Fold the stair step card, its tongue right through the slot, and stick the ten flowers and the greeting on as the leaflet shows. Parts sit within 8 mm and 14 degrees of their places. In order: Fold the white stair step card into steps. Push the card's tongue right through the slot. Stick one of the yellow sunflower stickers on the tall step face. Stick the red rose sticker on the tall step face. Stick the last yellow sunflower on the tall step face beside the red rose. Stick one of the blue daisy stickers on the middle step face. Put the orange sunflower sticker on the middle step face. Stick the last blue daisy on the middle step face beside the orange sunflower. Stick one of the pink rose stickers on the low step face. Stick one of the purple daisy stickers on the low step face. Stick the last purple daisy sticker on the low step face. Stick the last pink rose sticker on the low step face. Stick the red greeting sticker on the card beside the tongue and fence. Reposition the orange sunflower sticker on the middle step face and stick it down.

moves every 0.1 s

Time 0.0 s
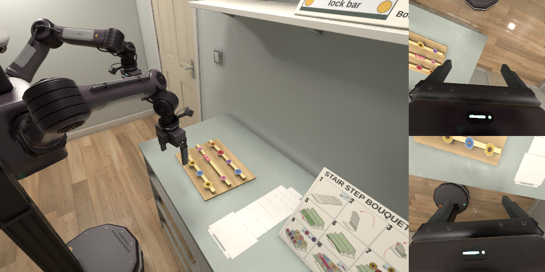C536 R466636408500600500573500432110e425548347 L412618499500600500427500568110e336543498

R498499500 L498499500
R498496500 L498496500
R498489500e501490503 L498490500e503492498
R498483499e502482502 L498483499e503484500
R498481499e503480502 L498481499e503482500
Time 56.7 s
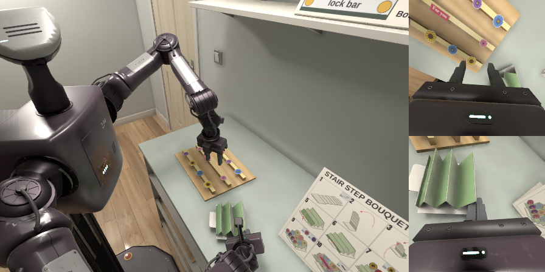C536 R530687361521561576596472496000e464606265 L504658425508599508581498441048e461556473

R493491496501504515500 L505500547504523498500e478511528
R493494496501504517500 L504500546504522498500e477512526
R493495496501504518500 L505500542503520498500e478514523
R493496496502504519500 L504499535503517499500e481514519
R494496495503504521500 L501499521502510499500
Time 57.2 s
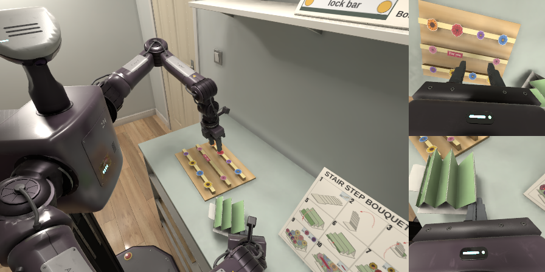C536 R526685359506564577599506487000e465604266 L506658448514599509554500416048e447563487

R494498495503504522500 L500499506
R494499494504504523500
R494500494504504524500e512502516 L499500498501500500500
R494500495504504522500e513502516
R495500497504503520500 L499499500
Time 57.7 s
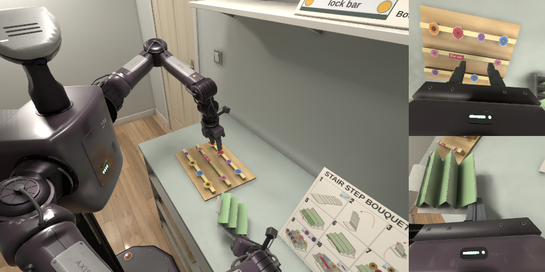C536 R524684356486557581586548482000e469605272 L507658448514598510553501415048e446563488

R495501497504502516500
R496500498503502512500
R497500498
R498499499501500502500
hold
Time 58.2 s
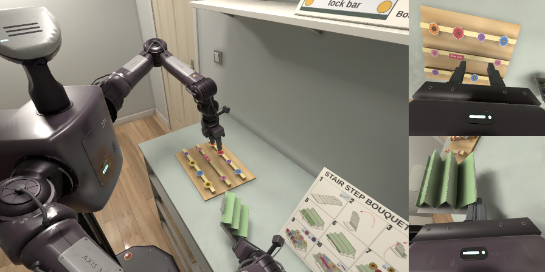C536 R523685355479550584577561482000e471607276 L507658448515598510553500415048e446563488

hold
hold
hold
R499499500 L499499499
R499500501
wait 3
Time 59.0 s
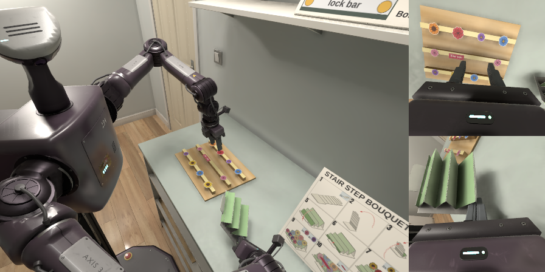C536 R523685356479551584577561483000e472607276 L507658448514598510553500415048e446563488

L493509485499501502500
L488519470497502504500
R499499499 L487525463497503505500
L486526461497503506500e527515483
L485527460496503506500
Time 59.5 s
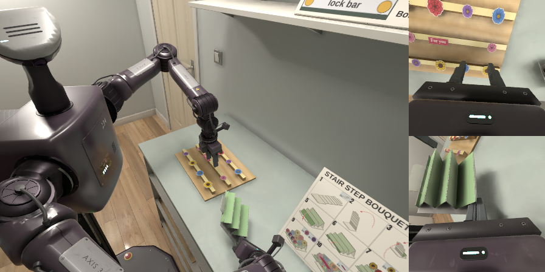C536 R523685355479550584577561482000e472607276 L501670431506600504549501413048e456567482

L485527462496503506500
L488527469497502504500
L491526478498501503500
L494516489
L498504497
